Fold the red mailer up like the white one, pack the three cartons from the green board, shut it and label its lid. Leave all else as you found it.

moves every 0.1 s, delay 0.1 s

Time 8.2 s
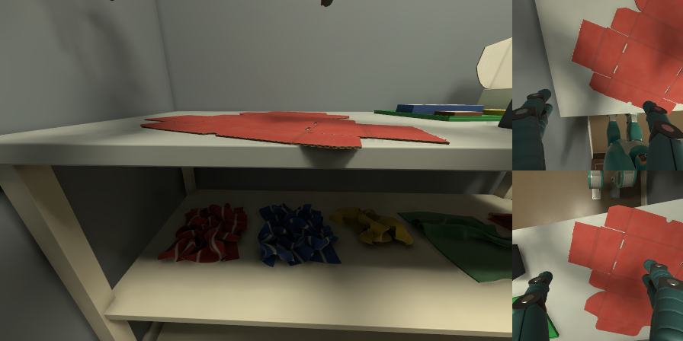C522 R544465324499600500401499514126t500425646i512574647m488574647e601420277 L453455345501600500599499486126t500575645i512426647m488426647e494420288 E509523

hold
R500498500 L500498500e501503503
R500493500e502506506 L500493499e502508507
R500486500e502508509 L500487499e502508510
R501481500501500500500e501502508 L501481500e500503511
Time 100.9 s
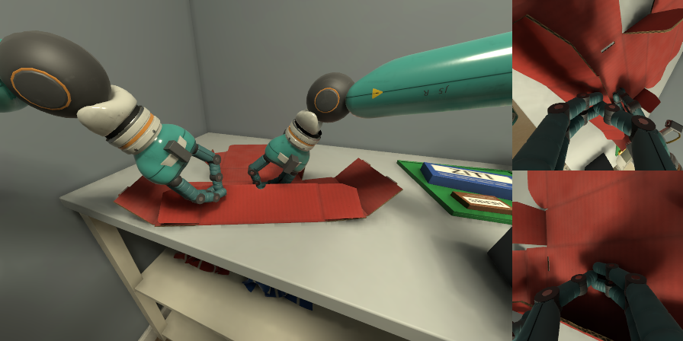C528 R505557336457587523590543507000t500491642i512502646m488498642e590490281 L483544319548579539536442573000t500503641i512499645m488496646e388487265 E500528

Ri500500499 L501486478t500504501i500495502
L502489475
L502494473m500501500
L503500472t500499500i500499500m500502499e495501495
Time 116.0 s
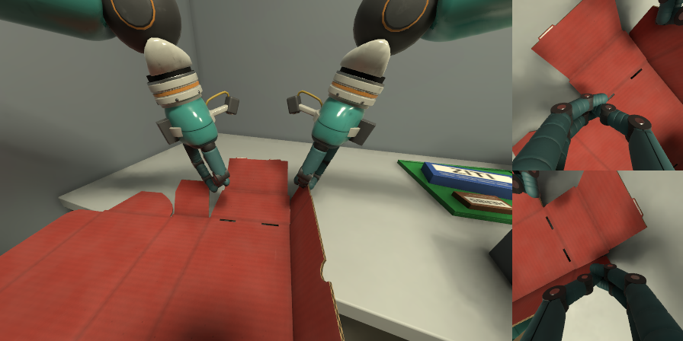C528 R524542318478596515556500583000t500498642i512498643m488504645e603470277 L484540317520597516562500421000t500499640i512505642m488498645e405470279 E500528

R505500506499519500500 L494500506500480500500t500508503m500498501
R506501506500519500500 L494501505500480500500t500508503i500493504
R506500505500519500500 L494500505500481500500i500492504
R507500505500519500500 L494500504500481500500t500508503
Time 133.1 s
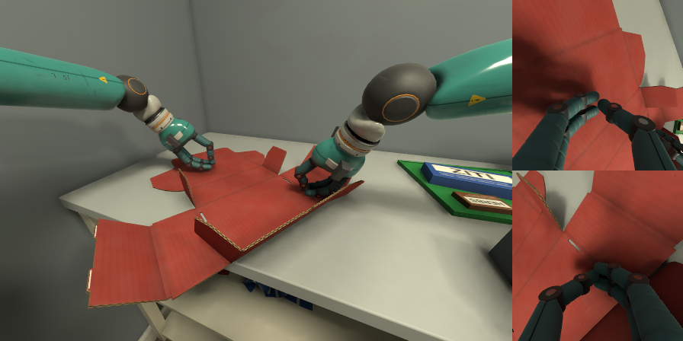C528 R532556334478588541595530487000t500493643i512503646m488502643e608486272 L467552364554579528582443503000t500508645i512495647m488495647e411491279 E500528

Lt500474483i500522487m500522487
L502501504t500473482i500522486m500522486
L503501508500501500500t500481488i500516491m500516491
Rm500505503 L503500506t500489494i500510495m500510495
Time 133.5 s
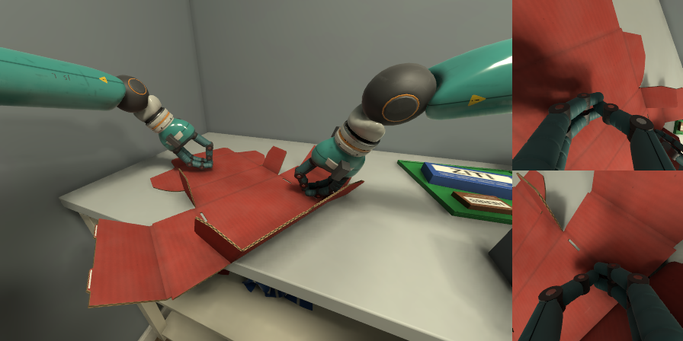C528 R532556334478588541595530487000t500493643i512503646m488502643e608486272 L468552365554579528582443503000t500501641i512501644m488501644e414491280 E500528

Lt500496497i500505498m500505498
L500500501t500502500i500499500m500500501
Lt500506501i500497501m500497501
Li500497501m500497501
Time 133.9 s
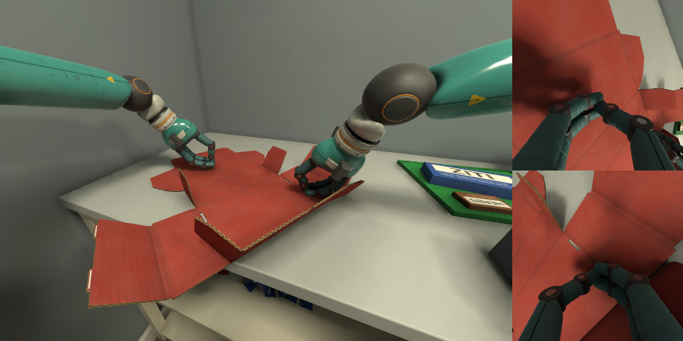C528 R532556334478588541595530487000t500493643i512503646m488502643e608486272 L468552366554579527582443503000t500504642i512499645m488499646e415491280 E500528

L500500500
R499499501 L500492500
R498494502 L500483500t500501501
R497490504 L500477501
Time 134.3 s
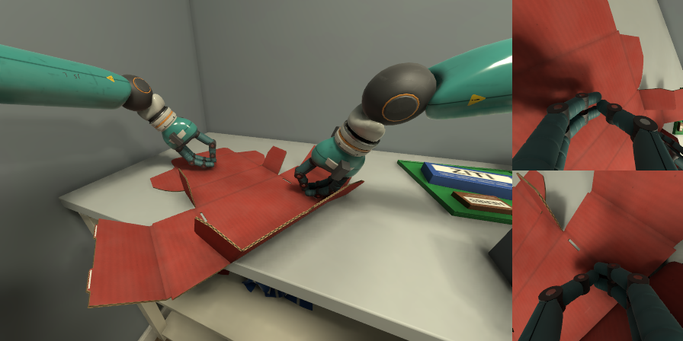C528 R532556334478589541595530487000t500493643i512503646m488503645e608486272 L468550366554579527582443503000t500508643i512497646m488497646e413489280 E500528

R497488504i500499500m500501501e497490504 L500477500t500490496i500507496m500507496
R497489504t500511495i500491496m500492496 L500477500t500479487i500517490m500517490
R498489504t500522487i500482491m500482491 L500479500t500474483i500521487m500521487
R499494502t500526482i500478487m500478487 L500487500t500482489i500515492m500515492
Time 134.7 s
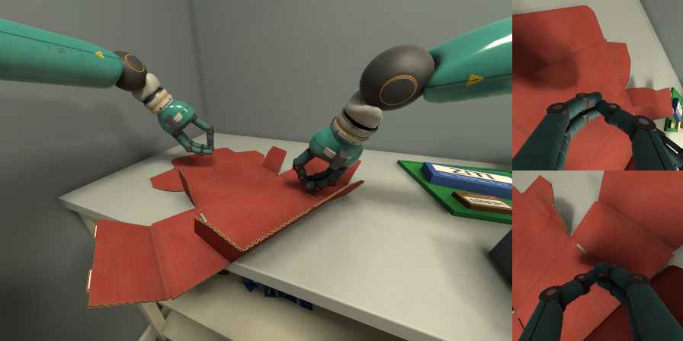C528 R531551335478589541595530487000t500496642i512502646m488504645e607482274 L468539366554579527582443503000t500503641i512499644m488499644e411484280 E500528

Rt500518488i500484491m500485492 Lt500491495i500509496m500509496
Rt500509494i500491495m500491496 Lt500498499i500503499m500503499
Rt500503498i500496498m500497499 Lt500504501i500499501m500499501
Rt500497501i500501500m500502501 L500500500t500507503i500496502m500496502
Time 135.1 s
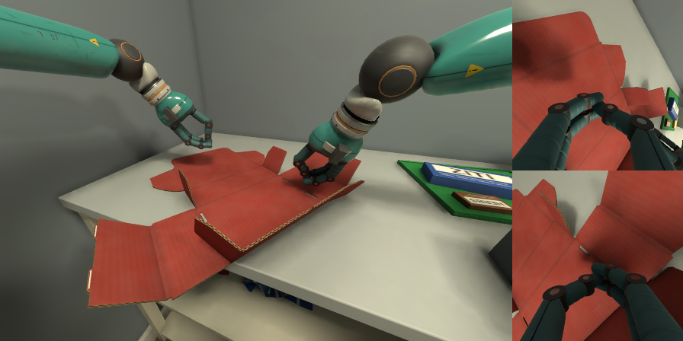C528 R530550336478589541595530487000t500500640i512500644m488501644e606482274 L468537366554579527582443503000t500502641i512500645m488500645e410483280 E500528

Rt500494503i500504502m500505502 Lt500506502
R500498500499501499500t500493503i500505502m500506502 L502498494500498501500t500506502i500495501m500495501
R502493499498503499500t500485503i500512502m500512502 L506495481500493505500t500513502i500487502m500487502e478483493
R503488499498505499500t500476503i500521502m500520502 L509491470500489507500t500519502i500479502m500479502
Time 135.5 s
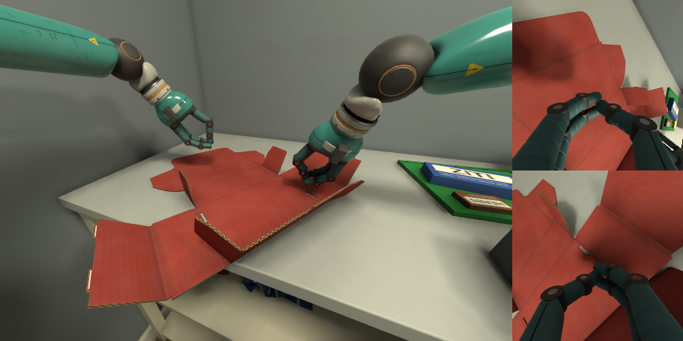C528 R531549336479589540595529486000t500496642i512503646m488506646e606481274 L469537364552580529583444505000t500508643i512496646m488496646e406480279 E500528

R504487498497505499500t500477502i500522501m500520501 L511489463499487508500t500519502i500479501m500479501
R504486498497505499500t500486501 L512489461499486509500t500512501
R504486499497506499500i500508499 L513490460498486510500
R504486498496506499500t500499500m500502499 L513490460498485509500m500498499
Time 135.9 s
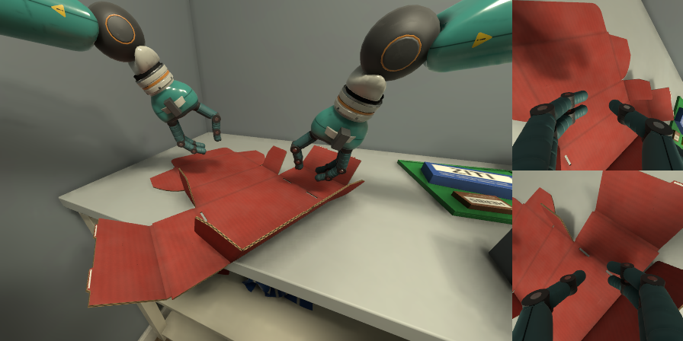C528 R532544335483591539594527478034t500473645i512523647m488524648e606478275 L472532351537585537587454519033t500526645i512476648m488476648e400470276 E500528

R504485499496506499500 L513489461499485509500i500500499
R505485499497506499500t500501500 L512489461499485510500t500499500
R508483497496509500500i500499500 L512490460498485509500
R512483495495511501500 L513492460499485508500t500499501
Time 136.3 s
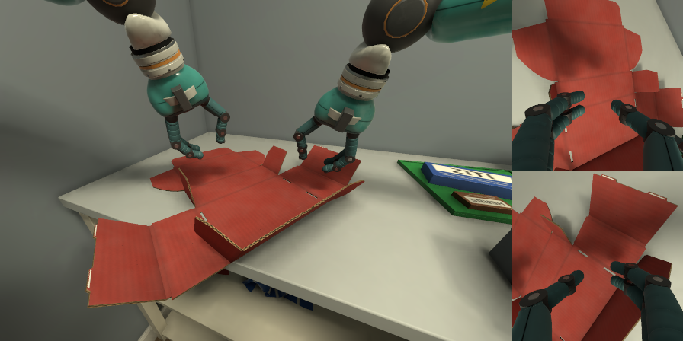C528 R535536334488593535591524467037t500472645i512526647m488526647e606473275 L478527331513590542585468541036t500527645i512474647m488474647e404460278 E500528

R515489492496513505500m500499500 L512496460499485507500t500499501i500501500m500501500
R518495490497514508500t500501501 L511499461499485506500
R521500488498514509500 L511501464499486504500e524495509
R521501488499514510500 L510502466500487503500
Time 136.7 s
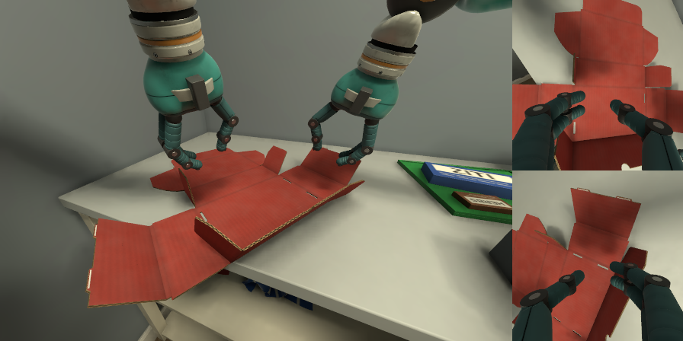C528 R542532330487594532581529448036t500473645i512525647m488526647e614472270 L482526314496590542577476559034t500526646i512475647m488475647e413457282 E500528

R521503488499514510500t500501500 L509502466500488503500
R521504488498514510500 L509503465499488503500
R521502489498514511500 L510502466499487503500
R521502489499514511500 L510503466500487504500
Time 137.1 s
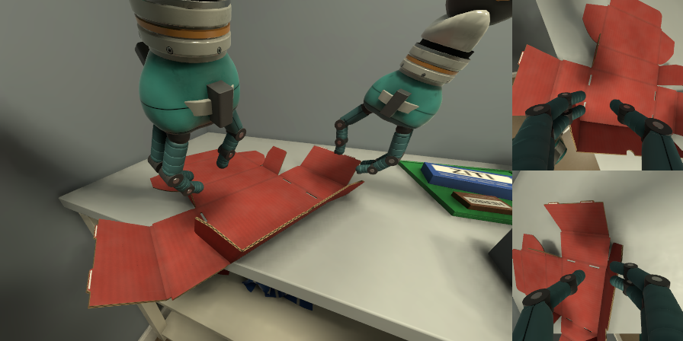C528 R550533326481592533565537434035t500473646i512525647m488525647e621472262 L485527301486590541567478571034t500526646i512475647m488475647e421458285 E500528

R521503488499513510500 L510503466500488504500e534498506
R519502488499512509500 L509502469500489503500e534488503
R512501492499508506500 L505501481500493501500e522489501
L501501493
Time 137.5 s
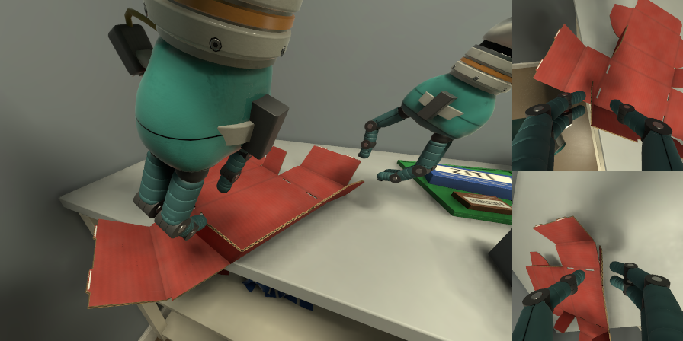C528 R559534321474589537542545421034t500474645i512525647m488525647e631471250 L489528286474589537553481582034t500526646i512475647m488475647e437456288 E500528

L499501500499499500500
hold
hold
hold
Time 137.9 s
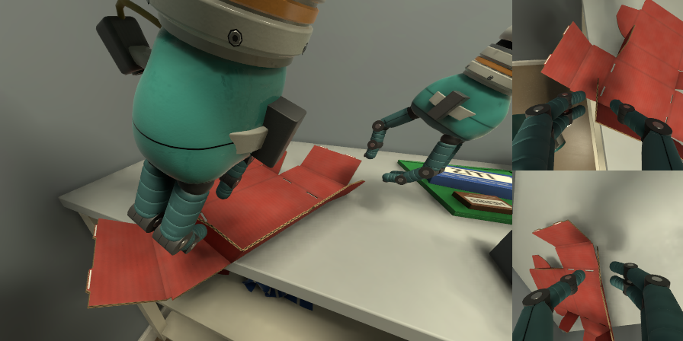C528 R559534320473589537541545421034t500474645i512525647m488525647e631471250 L489528285473589536552482583034t500526646i512475647m488475647e438456288 E500528

hold
R499508504501499500500 L500506502501500500500
R499515507502497500500 L500512504502499501500
R499518508502497500500 L500515505502499501500
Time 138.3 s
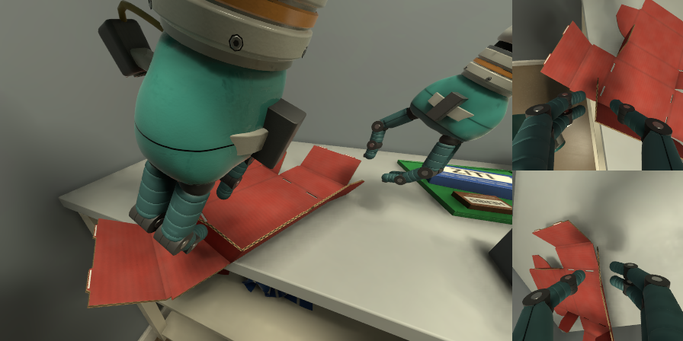C528 R559536322473589537542546422034t500474645i512525647m488525647e630473251 L489530286473589537552481583034t500526646i512475647m488475647e438457288 E500528

R499516508502497500500e497507504 L500514505
R497516506e496506505 L497515505501500500500
R496514506 L496514505
R495514506 L496514506
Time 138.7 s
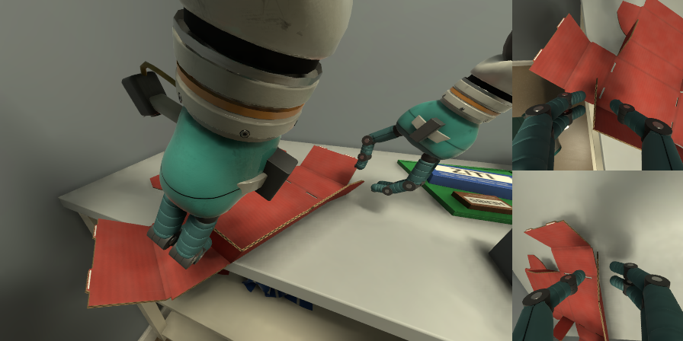C528 R558543325471588538545547424034t500474645i512525647m488525647e628476253 L489536288472588539551480583034t500526646i512475647m488475647e438461288 E500528

R496513506 L496512506
R498508503 L497508504
hold
hold
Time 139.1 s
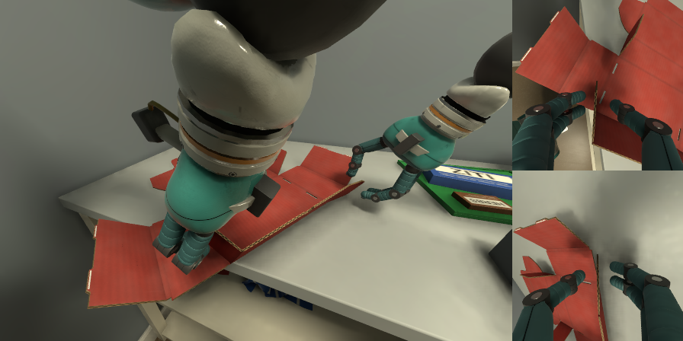C528 R557548326472588538545547424034t500474645i512525647m488525647e627479254 L487540290472588539552480583034t500526646i512475647m488475647e437463288 E500528

hold
Rt500504500i500496500m500496500 Lt500495500i500504500m500504500
Rt500505500i500495500m500495500 Li500505500m500505500
Rt500505500m500495500 Lt500494500i500505500m500505500
Rt500505500i500495500m500495500 Lt500495500i500505500m500505500
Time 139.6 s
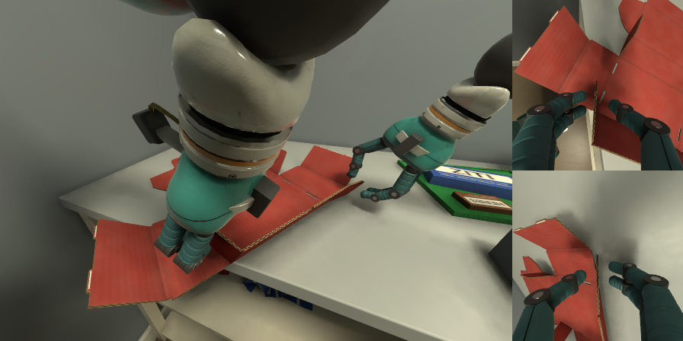C528 R557548326472588538545547424029t500476645i512523647m488523647e627479254 L488540290472588539552480583028t500523646i512478647m488477647e437463288 E500528

Rt500505500i500495500m500495500 Lt500495500i500505500m500505500
Rt500505500i500495500m500495500 Lt500495500i500505500m500505500
Rt500505500i500495500m500495500 Lt500495500i500505500m500505500
Rt500505500i500495500m500495500 Lt500495500i500505500m500505500
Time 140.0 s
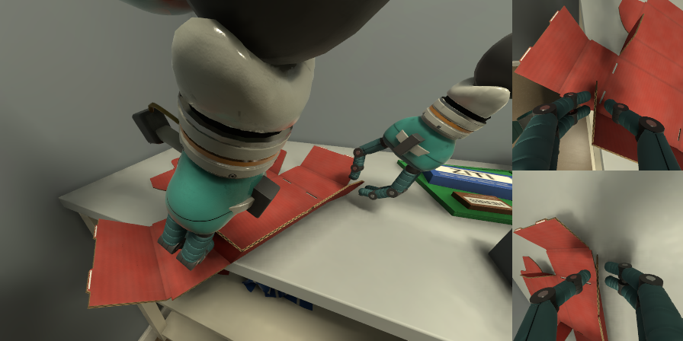C528 R557548326472588538545547424018t500482645i512517647m488517647e627479254 L488540290472588539552480583017t500517646i512483647m488483647e437463288 E500528

Rt500505500i500495500m500495500 Lt500495500i500505500m500505500
Rt500505500i500495500m500495500 Lt500495500i500505500m500505500
Rt500505500i500495500m500495500 Lt500495500i500505500m500505500
Rt500505500i500495500m500495500 Lt500495500i500505500m500506500
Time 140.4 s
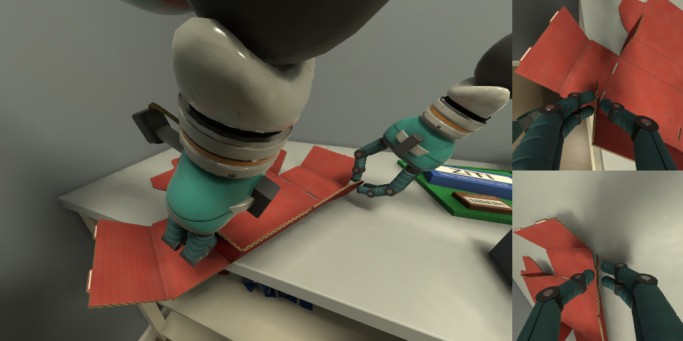C528 R557547326472588538545547424005t500489645i512511647m488511647e627479254 L488540290472588539552480583004t500511646i512489647m488489647e437463288 E500528

Rt500505500i500495500m500495500 Lt500495500i500505500m500506500
Rt500500499i500495500m500495500 Lt500494497i500504498m500505497
Rt500512494i500491496m500491496 L500500500t500482490i500513493m500515492
Rt500524485i500482490m500482490 Lt500472480i500522487m500523486
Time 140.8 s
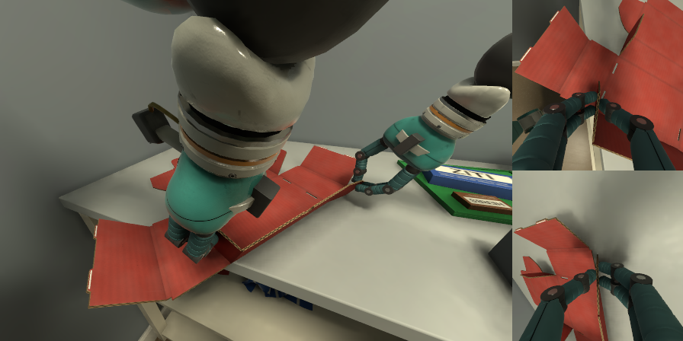C528 R557547326472588538545547424000t500490646i512508647m488507647e627479254 L488540290472588539552480583000t500508646i512492647m488491647e437463288 E500528

Rt500533478i500476485m500477485 Lt500469478i500524486m500526485
R499500500 Lt500470479
Ri500476486m500477487
hold
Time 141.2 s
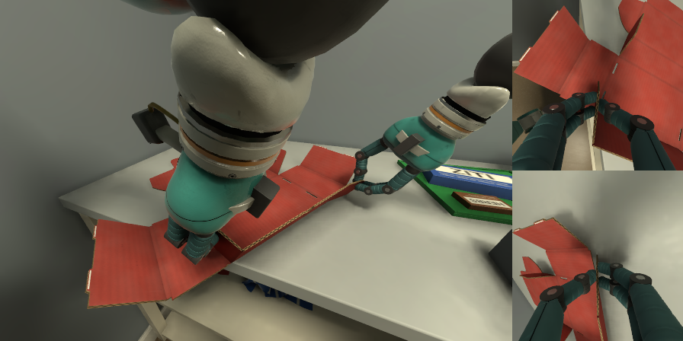C528 R557548326472588538545547424000t500493644i512507646m488506646e627479254 L487540290472588539552480583000t500506644i512493646m488492646e437463288 E500528

hold
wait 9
R499499497500503500500 L496500503500502499500
R499499493500506499500 L492500507499505499500
R498499489499508499500 L488500510498508499500
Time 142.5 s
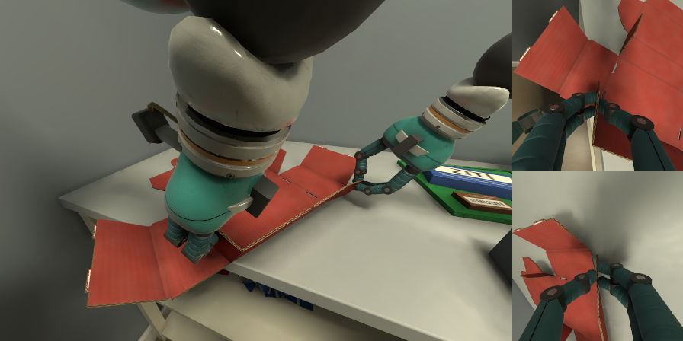C528 R556547326473588539542547423000t500493644i512507646m488506646e627479254 L486540291473588539553480582000t500506644i512493646m488492646e434463288 E500528

R496499487498510499500 L486500513498510499500
R495499486497511499500 L485500514497511498500
R495499486497511499500 L486501515497511498500
R495499487497511499500 L486501516498511498500
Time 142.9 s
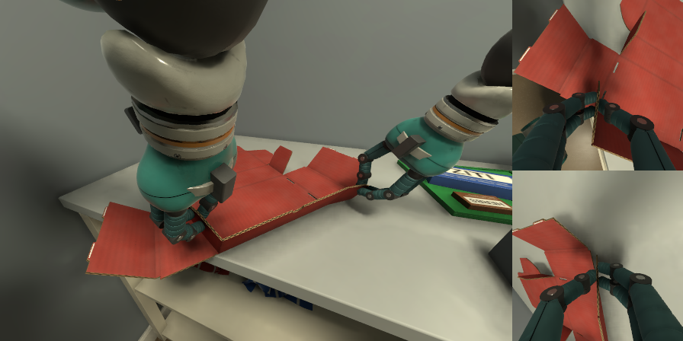C528 R555547321480590540533544417000t500493644i512507646m488506646e627479254 L481540296479590539563482575000t500506644i512493646m488492646e425461286 E500528

R494500487497511499500 L487500516498511499500
R493499487498511499500 L487500516497511499500
R492499487498511499500 L488500517497511499500
R492499488497511500500 L489500518497511499500
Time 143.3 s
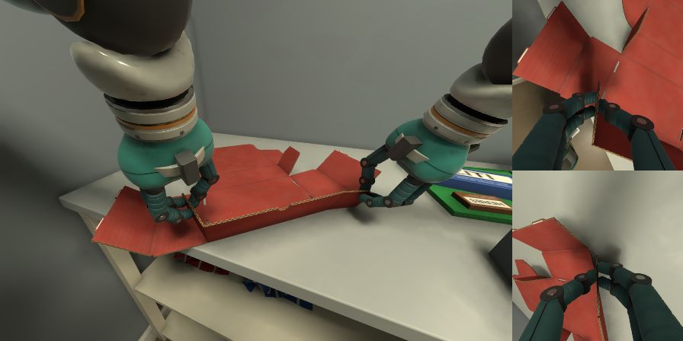C528 R553547314489592539517540410000t500493644i512507646m488506646e625482257 L475540303488592538576484563000t500506644i512493646m488492646e412458282 E500528

R491500488497510500500e492502509 L489500518497511499500
R490500488497510500500 L490500518498511499500
R490499488497510500500 L491500518498510499500
R492499491498509500500 L493501515498508499500e491495495
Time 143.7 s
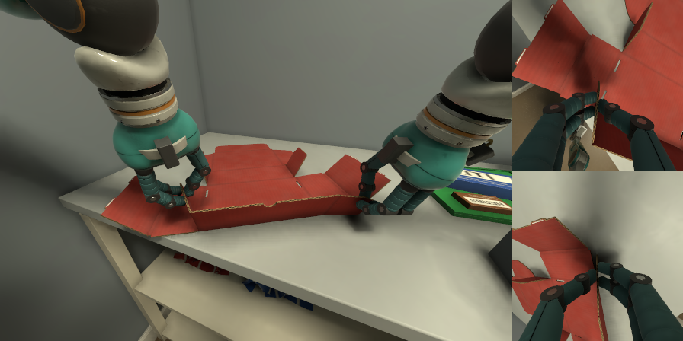C528 R549547309495593536503536407000t500493644i512507646m488506646e621483261 L471541311495593536585485550000t500506644i512493646m488492646e405457278 E500528

R494500494498507500500 L495500512498506499500
R497500497 L497500507499504499500
hold
R500500499
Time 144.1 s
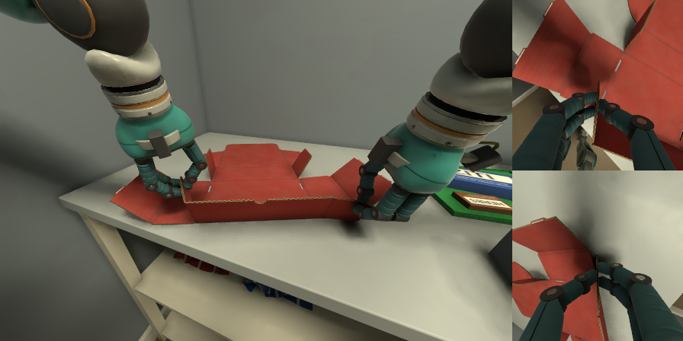C528 R547546306498594534495534406000t500493644i512507646m488506646e619484263 L469541315499594534589485543000t500506644i512493646m488492646e404456277 E500528

hold
hold
hold
R500499503500493497500
R500498507501485494500
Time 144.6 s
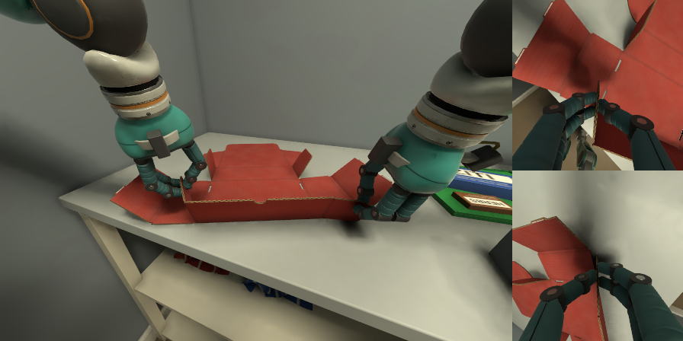C528 R547546306498594534496534406000t500493644i512507646m488506646e619484263 L469541315499594534589485543000t500506644i512493646m488492646e404456277 E500528

R499497508501482493500t500530480i500475485
R498497508500482493500
R498497507500482494500
R497497507501481494500
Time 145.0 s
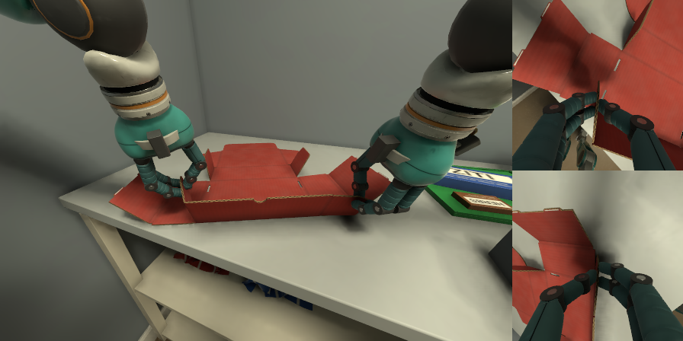C528 R547545310499594534524533409000t500493644i512509646m488504645e618481265 L469541315499594534589485543000t500506644i512493646m488492646e404456277 E500528

R497497507501481493500i500471483m500480488
R496497507500482493500
R495497506500482493500i500469482m500482489 Lt500471480m500527484
R494498506501481494500
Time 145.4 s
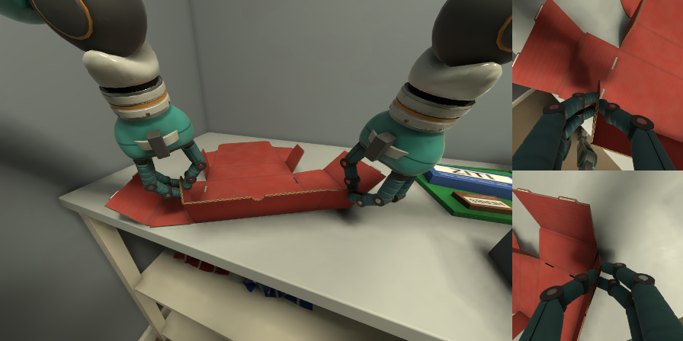C528 R546544313499594534549530418000t500493644i512512647m488502645e616479267 L469541315499594534589485543000t500506644i512494645m488491646e404456277 E500528

R493498505501480494500i500468482m500484490 L501500500
R493498504500480493500
R492498504500479493500m500486492e493492508
R491499504500479493500t500530481i500461478e493492507
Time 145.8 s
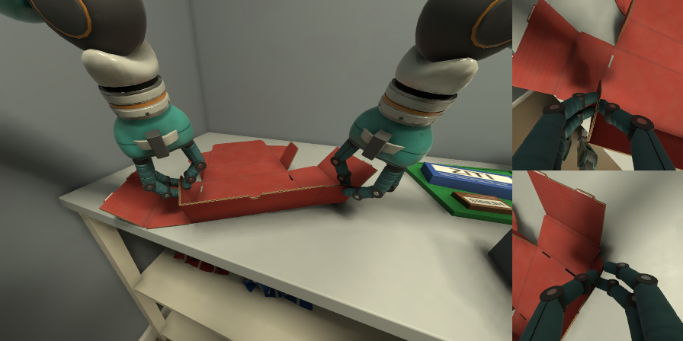C528 R544543316499594534571524434000t500493644i512516648m488501644e613477270 L469541315498594535589486543000t500506644i512494645m488490647e403456277 E500528

R490498503500479493500t500529481i500459477m500487493 Lt500472481i500521489m500530483
R489497503501480494500
R489499502500480494500
R488499502500480494500t500527482i500458475 Lm500532482
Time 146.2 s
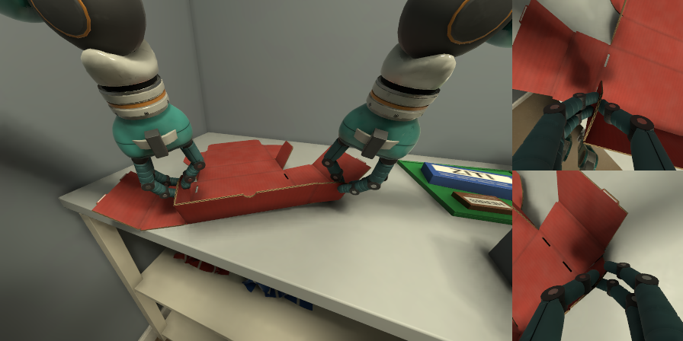C528 R541543317500594534589516457000t500495644i512516648m488501644e611475272 L468541315498594534589486543000t500506644i512495645m488488647e403456277 E500528

R488498503501481494500t500525482i500480489m500478487
R488499502501481495500i500488493
R487498501500481495500
R486498500500482494500 Li500519490m500534481
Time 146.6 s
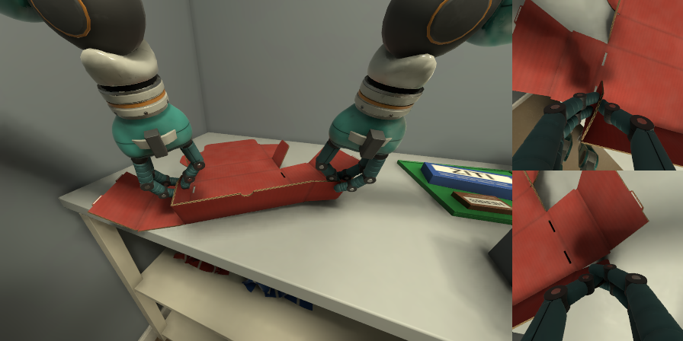C528 R538542319499594534598507483000t500500642i512497641m488505645e608473274 L468540315498594534589486543000t500506644i512496645m488487647e403456277 E500528

R485499498501482494500 Lm500533482
R485500498501481495500
R484500497500479496500
R483501495499478497500
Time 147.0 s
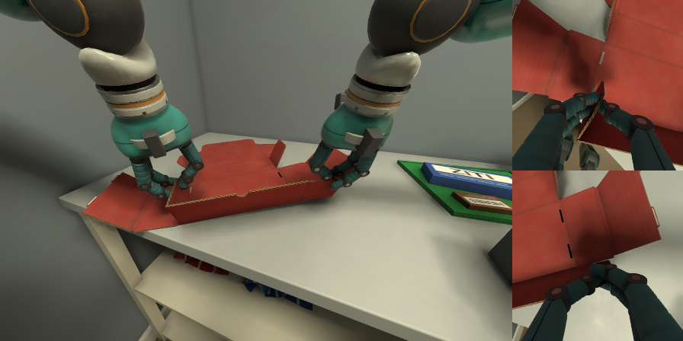C528 R535541320500594535600497507000t500501642i512497642m488506645e605471276 L468540315497594534590487542000t500505644i512496645m488485647e403455277 E500528

R482503492498476497500 Lt500472480i500521488m500533484
R481504489498472496500
R481505486497468494500
R480507482496464493500
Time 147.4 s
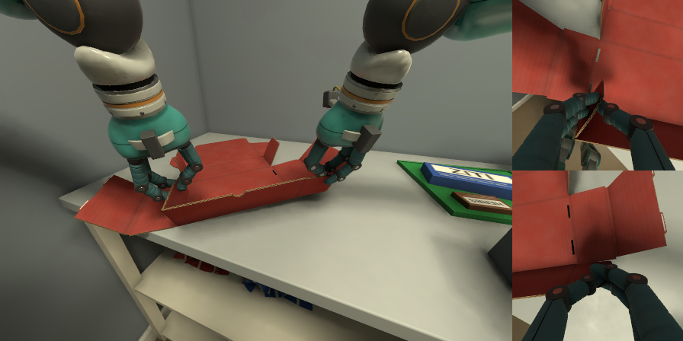C528 R533540322496593536598496522000t500502641i512498642m488508645e605471276 L468540313497594533590488542000t500503643i512495645m488482648e403455277 E500528

R480509479494460491500
R480513474492457489500
R499500501500500500500 L499501501500500500500
R500500501500501499500t500520484i500484492m500473487 Lt500476483
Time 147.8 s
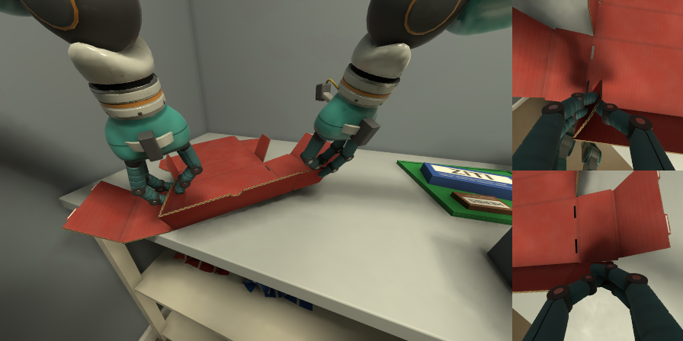C528 R531538325489591540593496535000t500503641i512498642m488508645e606472275 L468540311497595532590489542000t500502642i512493645m488481648e403455277 E500528

hold
hold
L502501503
Rt500523482i500485490m500474486
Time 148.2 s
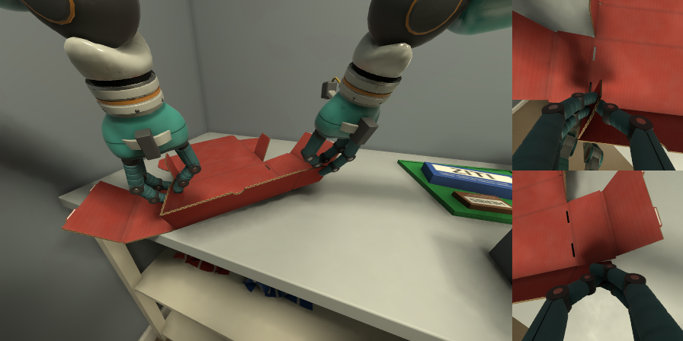C528 R532538326492591540597497525000t500501642i512497642m488507646e606471276 L467540311496595532590490542000t500503643i512493645m488484648e403455277 E500528

Rt500522483i500486491
R497502495499494498500t500512490i500495496m500484492
R497502495499496498500t500490500i500515503m500504499
R497502496499497498500t500474503i500528504m500518501
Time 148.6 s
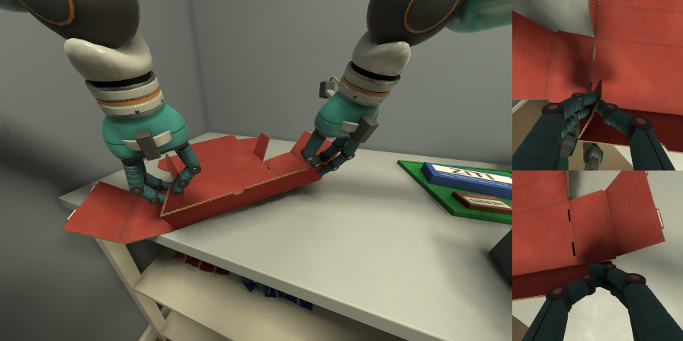C528 R532538326493591540597497525000t500501642i512498642m488506645e606471276 L467540311496595532590490542000t500503643i512493645m488484648e403455277 E500528

R497502496499498498500t500473504m500522502
R497502496499499498500t500466505i500525505m500526503
R497502496499499499500t500462506m500531504
R498502498500501499500t500462505m500530503 Lt500474481i500524487m500532485
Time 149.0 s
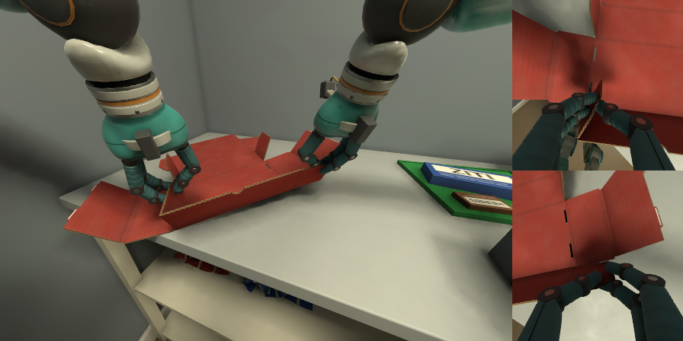C528 R532538325495592540597496522020t500483643i512523646m488518645e604471277 L468540312497595532590489542000t500503643i512493645m488486648e403455277 E500528

R500501500501503499500t500477501m500518500 Lt500473481i500525486m500527487
R501501500500503500500t500496500i500498500m500505500 L500501499
R501500500500504500500t500524496i500487496m500483497
R501500501500505500500t500541489i500477492m500469493
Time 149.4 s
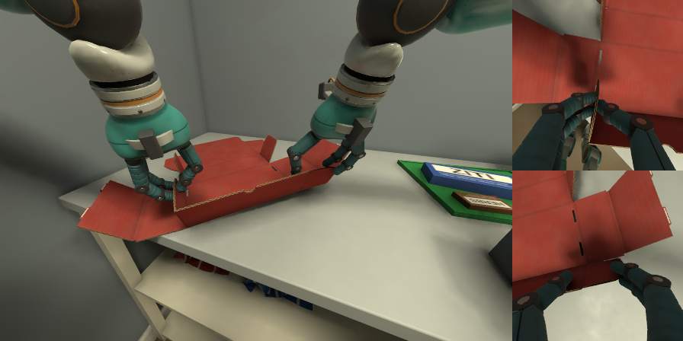C528 R532538325497592540598495518058t500457645i512525646m488538646e603471277 L468540312497595532590489542000t500504643i512492646m488489647e403455277 E500528

R500501501500504500500t500541486i500476490m500467491
R500501500t500526490i500486495m500476493 Lt500472480i500526485m500525488
Rt500481508i500519506m500513505
Rt500472511m500519507
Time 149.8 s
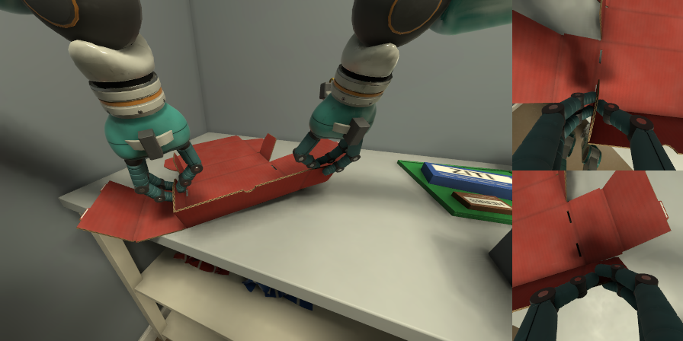C528 R532538325499591540599495513000t500494636i512504639m488512641e603471277 L468540312497595532590489542000t500504643i512492646m488489647e403455277 E500528

Rt500468510m500521506
Rt500483504m500515503
R501501499500501500500t500499500m500505501
R503504496500504500500t500507499m500496499 L500500500501500499500
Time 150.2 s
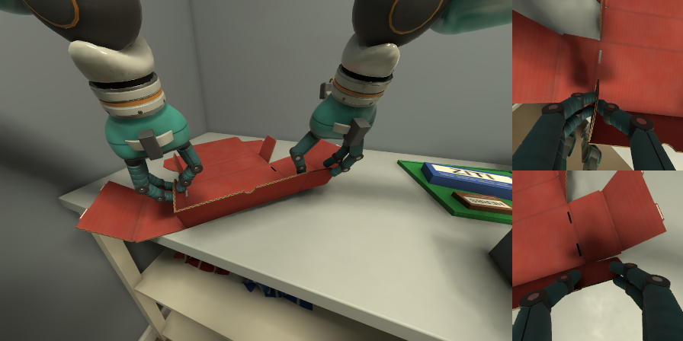C528 R532538325499591540599495513048t500464647i512526646m488533648e603471277 L468540312497595532590489542000t500504643i512492646m488489647e403455277 E500528

R506506493500506500500m500494499 L501501501502500499500
R506507491500507500500t500505499m500494498 L501501501503500499500
R506507491500507500500 L501500500503500499500
R506507491500507500500 L500501501503500499500
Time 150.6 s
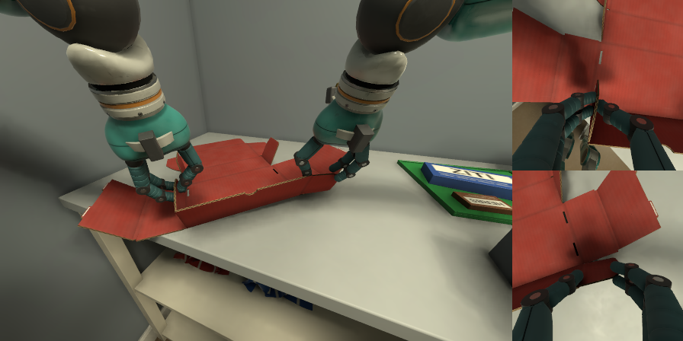C528 R534540322503591541600495504039t500471646i512526646m488528647e604473277 L468540312498594535590487542000t500504643i512492646m488489647e403456277 E500528

R506507491500507500500m500498500 L500501502503500499500i500527485m500524489
R506507492499507500500 L500501501503500499500
R506506492499507500500m500499500 L501501501503500499500
R506506492500507500500
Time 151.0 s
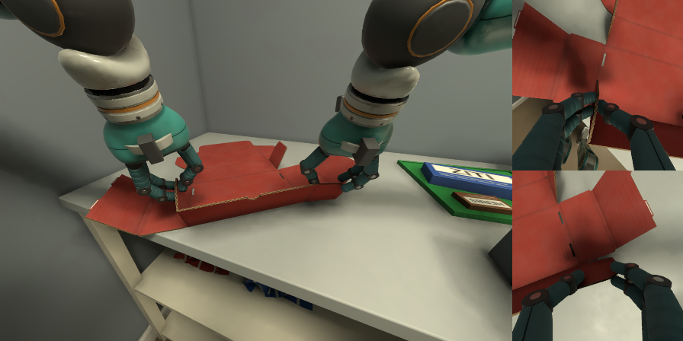C528 R537543318507591540600495495037t500472646i512526646m488526646e604475276 L468540313498592538589484542000t500504643i512492646m488489647e403456277 E500528

R507506491500507500500m500501500 L501501501502500499500
R507505491500507500500
R507503491500507500500 L501501501
R507503491500507500500 L501501502500500500500
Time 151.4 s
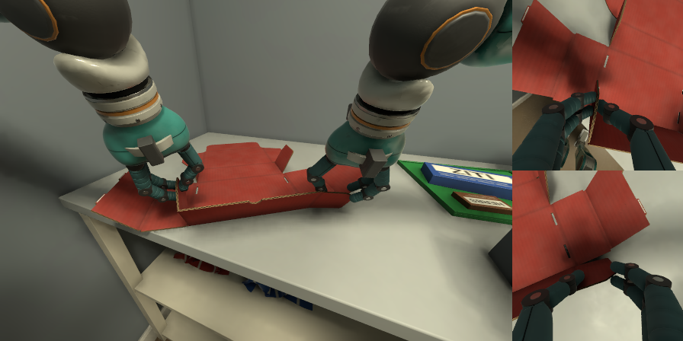C528 R540545314511591539598495483037t500472646i512526646m488526646e606477275 L469540313499591540589483542000t500504643i512492646m488489647e402456277 E500528

R507503491500508500500
R507503491500508500500 L501501502
R507503491500508500500
R507503491499507500500 L501501501
